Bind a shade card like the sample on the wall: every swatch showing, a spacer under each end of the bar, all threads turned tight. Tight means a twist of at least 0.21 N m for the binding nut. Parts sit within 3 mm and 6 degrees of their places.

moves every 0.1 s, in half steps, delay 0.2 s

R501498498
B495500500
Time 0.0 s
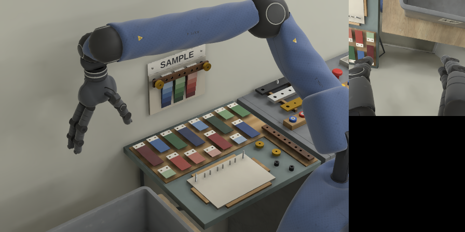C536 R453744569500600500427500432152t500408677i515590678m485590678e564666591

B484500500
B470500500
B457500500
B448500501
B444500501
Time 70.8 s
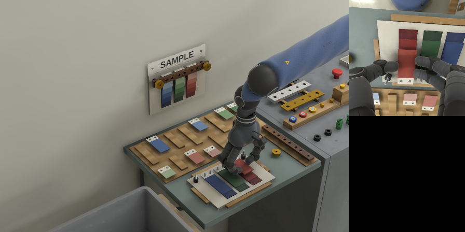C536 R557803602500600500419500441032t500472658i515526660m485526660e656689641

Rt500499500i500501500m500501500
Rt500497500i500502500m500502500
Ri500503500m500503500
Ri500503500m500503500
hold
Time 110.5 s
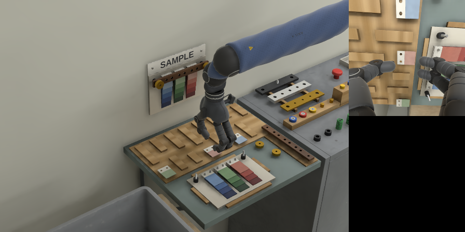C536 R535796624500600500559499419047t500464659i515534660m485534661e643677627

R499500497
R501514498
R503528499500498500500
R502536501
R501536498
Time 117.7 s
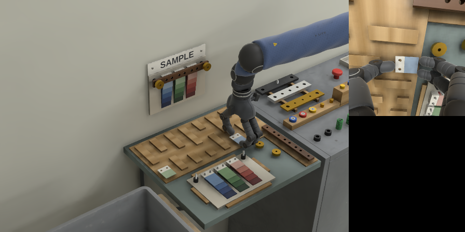C536 R558806642500600500561500421048t500464659i515535661m485534660e665691644

Rt500504500i500495500
Ri500499500m500499500
Rt500505498i500499499m500498499
Ri500498499
Rm500497499
hold
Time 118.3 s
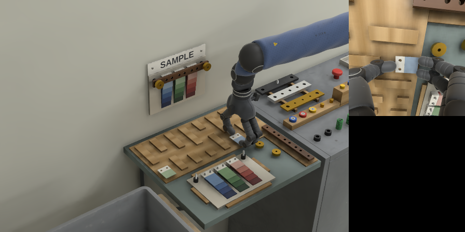C536 R558806642500600500561500421043t500467659i515532660m485532660e665691644

hold
R499484497
R498466495
R489446477
R479440453
R464458428e465476476
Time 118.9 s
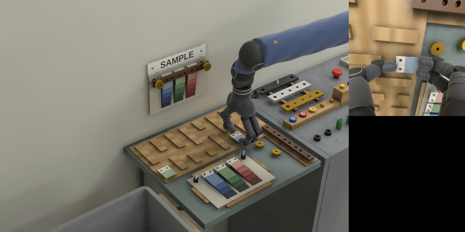C536 R558803642500600500561500421041t500468658i515532660m485531660e666689643

R453486411500502500500e450484479
R448500402
R448502402500502500500
R451502402
R451502402e437496479
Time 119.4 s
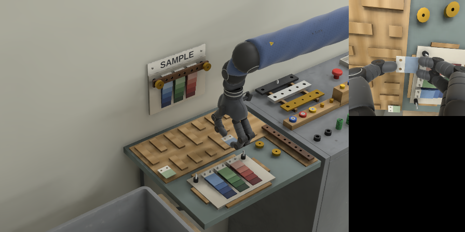C536 R548795623500600500561500420041t500468658i515532660m485531660e655683636

R453500407e438494476
R457500416499502502500e443500480
R467500436e459504488
R480500459
R490498479
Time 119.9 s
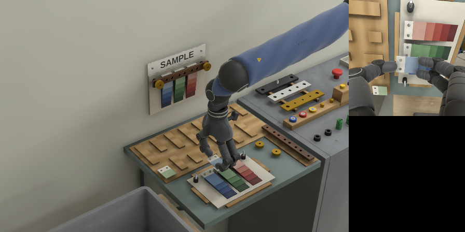C536 R535796598500600501560501420041t500468658i515532660m485531660e637681629

R497498492498500499500
hold
hold
R499508497
R498520499500498500500
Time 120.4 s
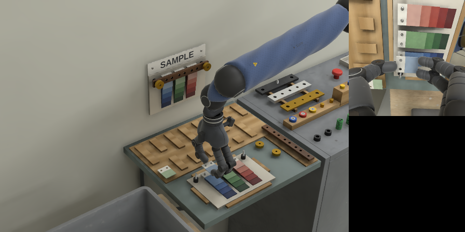C536 R532796592500600500559500419041t500468658i515532660m485531660e634681628

R498526499
R499524497
R501518498
R501512498t500502500m500498499
R499506497t500501500i500499500m500499500
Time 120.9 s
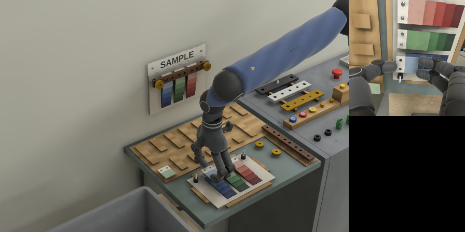C536 R532801592500600500560500420041t500468658i515532660m485531660e632684630

R499502497t500499500i500501500m500501500
Rt500497500i500503500m500503500
Ri500503501
Rt500497500i500502500
hold
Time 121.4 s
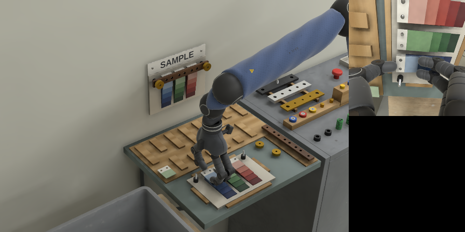C536 R532803593500600500560500420043t500467658i515533660m485532660e631685631

R500496496
R499482497
R494466499e506484487
R470458503
R439460505
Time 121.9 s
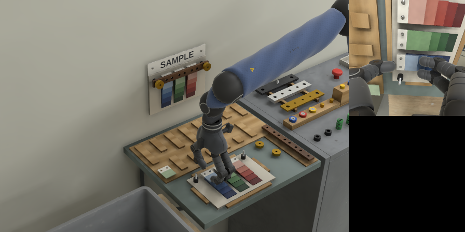C536 R531801593500600500560500420047t500465658i515535660m485534660e631685630

R411478512
R397496513
R397504513502502501500e418514463
R409504512e426514465
R431502508e445514475
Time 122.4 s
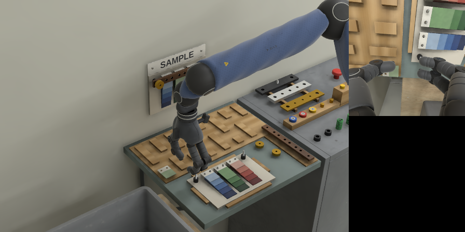C536 R511795596501600499560499420047t500465658i515535660m485534660e619683622

R455500504
R479498501
hold
R499498497
hold
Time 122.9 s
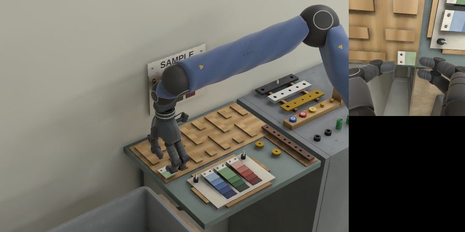C536 R497796598501600500559500419047t500465658i515535660m485534660e605685615

hold
hold
R502514496
R504530497
R503538499
R501536498
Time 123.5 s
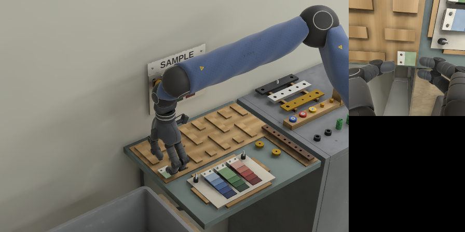C536 R497799598500600500559500420047t500465658i515535660m485534660e605686616

R499524497
R499512497
R501504498
hold
hold
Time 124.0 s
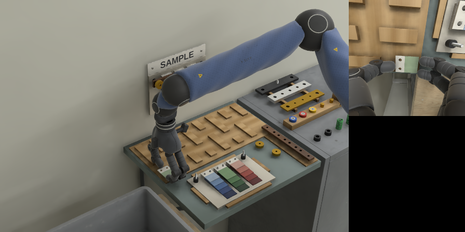C536 R497806598500600500559500419047t500465658i515535660m485534660e603691619

Rt500503500i500496500m500496500
Rt500504500i500495500m500495500
Ri500495500m500495500
Ri500499500m500499500
Rt500504499i500498499m500498499
Rt500504499
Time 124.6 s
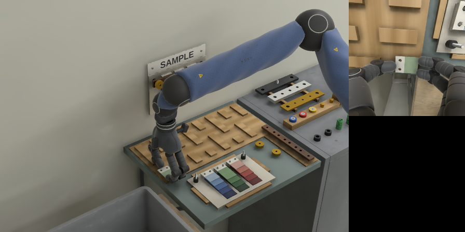C536 R497806598500600500559500419043t500466659i515532660m485532660e604691619

Rt500504499i500498499m500498499
Rt500504499
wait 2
R500484496
R504466496
R523446498e530470495
R549440500e550464503
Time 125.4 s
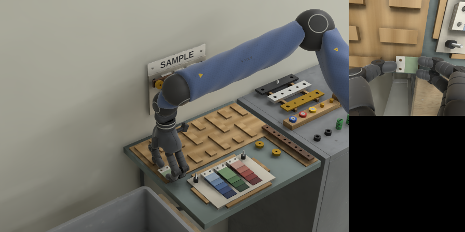C536 R497805598500600500559500419041t500468659i515531660m485531660e604690619

R578460501e572474522
R600488501e583488539
R609500501e589494547
R607502500e588498544
R603504500e584500538
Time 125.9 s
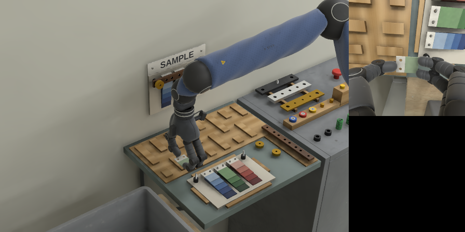C536 R514795599499600500559501419041t500468659i515531660m485531660e621683622

R594504500e578502532
R570502499e557502524
R545500500e535502515
R521500497e514502507
hold
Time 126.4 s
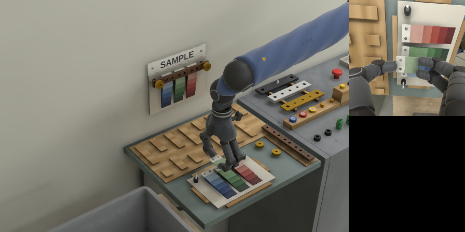C536 R540796600499600500559501419041t500468659i515531660m485531660e643682632

hold
hold
R498508499
R498518499500498500500
R498524499
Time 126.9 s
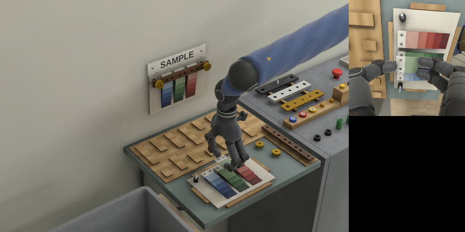C536 R542796600500600500559500419041t500468659i515531660m485531660e645682633

R499524497
R499520497
R499514497t500503499
R501506498t500501500i500499500m500499500
Rt500499500i500501500m500501500
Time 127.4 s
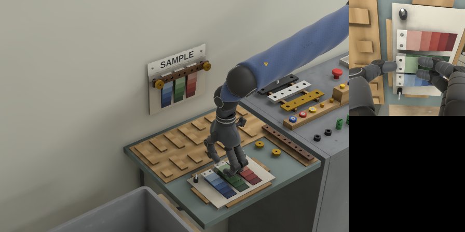C536 R542802600500600500560500420041t500468659i515531660m485531660e643685635

R499498497t500497500i500502500m500502500
Ri500503501m500503501
Rt500497500i500502500m500502500
R502498496t500498500m500502500
R502496496t500503500i500495500m500495500
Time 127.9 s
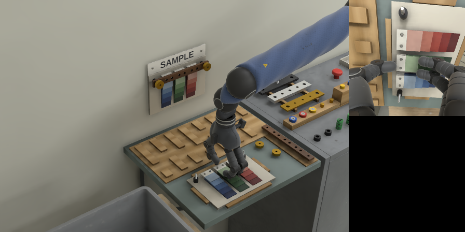C536 R542803600500600500560500420044t500466659i515533660m485533660e642686635

R501486498
R503472499i500495500
R514458507500498500500t500505500i500495500m500495500e529482492
R530454515500492500500t500505500e548478493
R552468530500476500500t500501499i500499499m500499499e567488504
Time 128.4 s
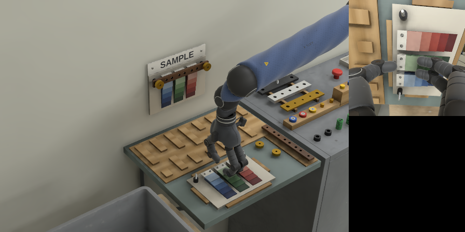C536 R542801600500600500560500420039t500468659i515529660m485529660e644684635

R571488542500458500500t500502499i500498499m500497499e580498513
R579498548500446500500t500499500i500499500m500499500
R579500548501442498500t500501500i500498500m500498500
R578500546501438498500t500501501i500500501m500500501e581504507
R578500546501432498500e585504505
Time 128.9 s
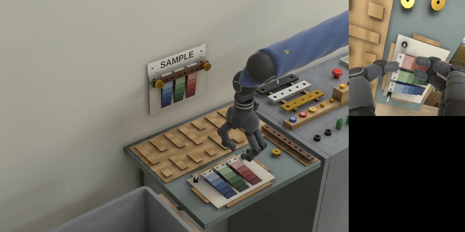C536 R558795610499600500581501441031t500472658i515526659m485525659e663681636

R580498547501430498500t500501500e585508505
R580500547501432498500e583512504
R579502548503432499500e581514503
R577502547503434499500e580518502
R569504541501438498500e571518502
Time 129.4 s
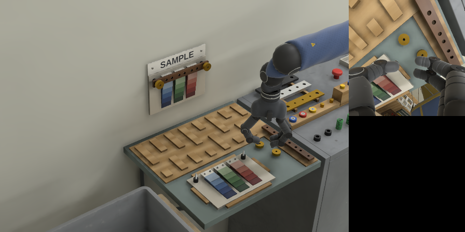C536 R580795624499600499600501500030t500473659i515526660m485525660e687683637

R561508535501444498500e557518502
R543508526501456498500e539514502
R526504515501468498500
R513500506503482499500
hold
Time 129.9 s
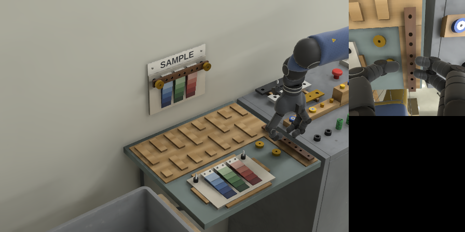C536 R597798636499600499585501552030t500473658i515526660m485525660e706688638

hold
hold
R499514497e498526521
R499530497e495548538
R500530500e496540530
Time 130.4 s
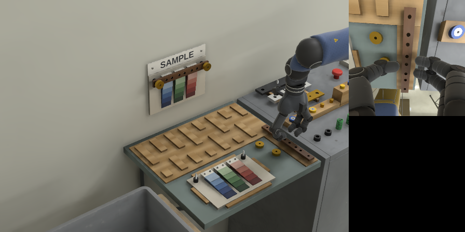C536 R599798637500600500581500559030t500473658i515526660m485525660e707688637

R499518497
R498506495
hold
R499498497
Rt500504500i500496500m500495500
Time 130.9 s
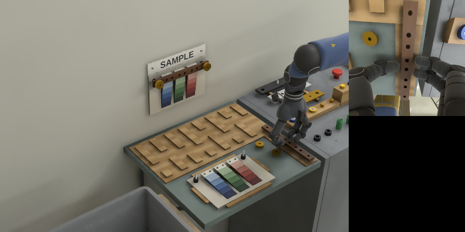C536 R599804637500600500581500559030t500473658i515526660m485525660e706695643

R501498498t500511500i500489500m500489500
Rt500502499i500498499m500498499
Rt500501500i500498500m500497500
R499498497t500498499i500499499m500498499
Rt500502499i500496499m500495499
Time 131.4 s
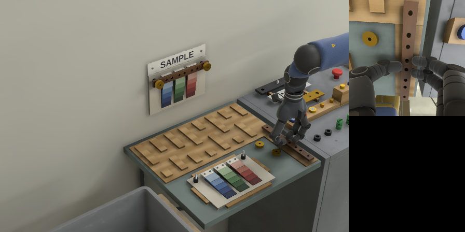C536 R599804637500600500581500559019t500478658i515520660m485520660e706695643

Ri500496499
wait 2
Rt500503499i500498500
hold
Rt500504499i500498500m500497499
Ri500497499m500496499
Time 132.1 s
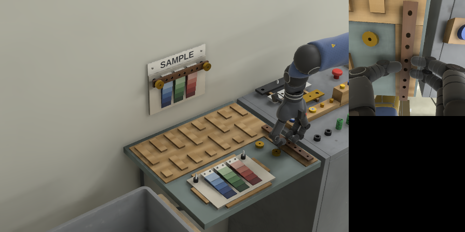C536 R599804637500600500581500559017t500478658i515517660m485517660e706695643

Rt500505498i500496499
R499490497m500495498
R499482497t500506497i500495498
R499468497
R496458494t500508497i500494498m500494498
R483452485500506500500
R466454479501516498500t500508496m500493497e470470485
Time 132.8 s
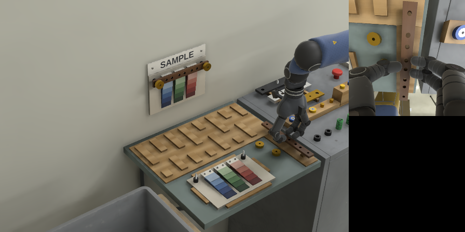C536 R598800637499600500581500559017t500478659i515517660m485517660e707694642

R450470470499526497500e451472491
R440488463500534500500e442482500
R438498462500540500500e439490505
R438500462500544500500e439494505
R438500462499546502500e439496505
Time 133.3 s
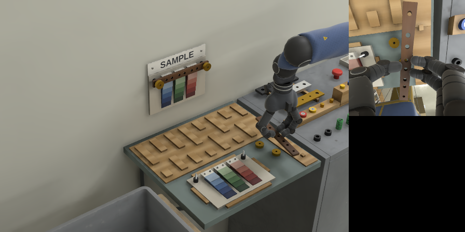C536 R587792630500600500592500539016t500478659i515517661m485517661e696687639

R437500462499550502500e439498505
R437500462499552502500e437500504
R438502462500552500500
R437500462502552501500
R437502460501552503500
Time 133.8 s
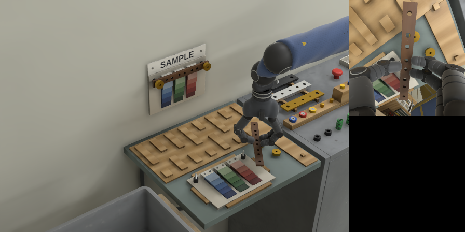C536 R569793620501600500600499493016t500478659i515517661m485517661e678684639

R437500460499550502500e438506498
R440500463499550502500e437504495
R440500463500548500500e437506495
R442500464500546500500e439508496
R449500468499542502500e450510497
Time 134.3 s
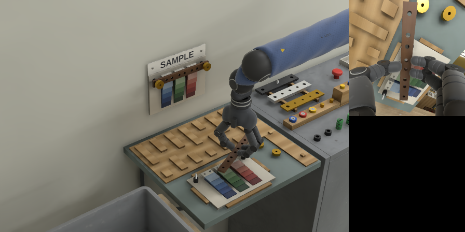C536 R552794610500600500585500447016t500478659i515517661m485517661e658684637

R460500473501538503500
R473500482502530501500
R482498487500520500500
R491498491499510502500
hold
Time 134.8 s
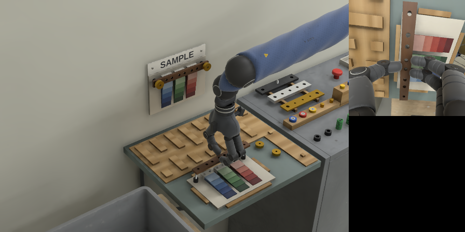C536 R541795604501600500561500421016t500478659i515517661m485517661e645685635

hold
hold
R500502496
R500506496
R500508496
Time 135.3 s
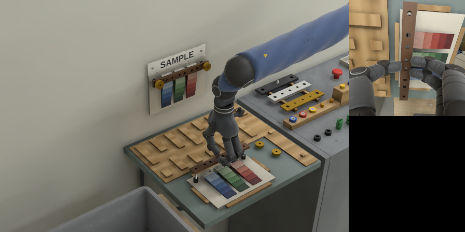C536 R540795603500600500559500420016t500478659i515517661m485517661e644686636

R500506496
R499506497
R499506497
R499508497
R501510498
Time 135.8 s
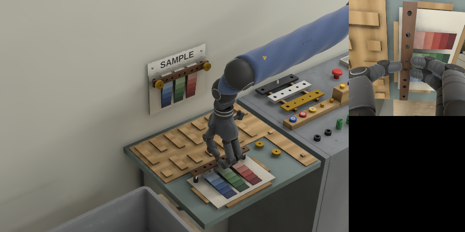C536 R540797603500600500559500420016t500478659i515517661m485517661e643687636

R502512496
R500512496
R499510497
R501508498t500507496i500495497m500495498
R501504498t500502499i500498499m500498499
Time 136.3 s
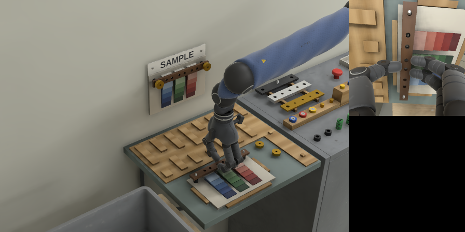C536 R540801602500600500559500420016t500478659i515517661m485517661e642689638

Rt500499500i500501500m500501500
R499498497t500498500i500502500m500502500
Rt500496500i500504500m500504500
Rt500494500i500508500m500508500
Rt500496500
Rt500499500
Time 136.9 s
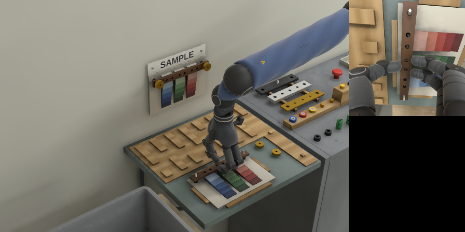C536 R540802603500600500559500420020t500476659i515519660m485519661e642690638

hold
Rm500500499
Rt500500499
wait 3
R501484498t500498500i500502499m500502500
R504468500e512484490
